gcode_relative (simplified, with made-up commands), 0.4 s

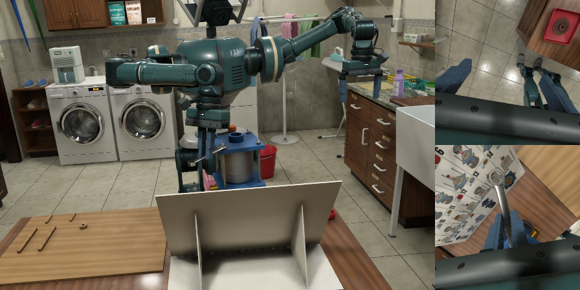R 567 -150 1105, 17 -16 -97, -71 -70 0, 12. L 395 406 1168, 0 0 -100, 0 -100 0, 110. Base. Camera 1523 -313 1463, -93 19 -33, 22 97 -6

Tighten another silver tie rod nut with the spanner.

T1 G91 G1 X-18.2 Y-13.8 Z-0.1 A-0.3 B0.1 C-14.6 S0.3
